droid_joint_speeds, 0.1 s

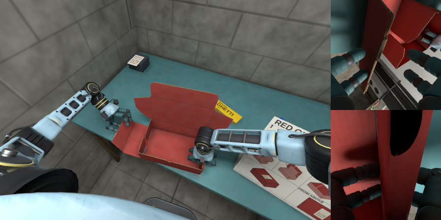R joints 72 15 -121 86 -111 63 -9, 384 -77 809, 0 -14 -99, 3 -99 14, 4, tips 19 -12 106, 19 7 107, -19 8 107, -19 -12 106. L joints 17 46 -20 67 -85 96 -81, 400 312 898, -20 -71 -67, 34 -69 64, 56, tips 19 36 119, 19 -36 119, -19 -36 118, -19 37 119. Torso joints 821. Base. Head 17 54. Camera 122 24 1512, 56 18 -81, 30 -95 0

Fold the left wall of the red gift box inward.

[0.00, 0.00, 0.00, 0.00, 0.00, 0.00, 0.00, 1.00, 0.000, 0.000, 0.000, 0.000, 0.000, 0.000, 0.000, 0.000, 0.000, 0.000, 0.000, 0.000, 0.00, 0.05, -0.07, 0.10, -0.07, 0.06, -0.28, 0.50, 0.000, 0.000, 0.000, 0.000, 0.000, 0.000, 0.000, 0.002, 0.010, 0.000, 0.000, 0.000, 0.000, 0.000, 0.000, 0.00, 0.00, 0.00]
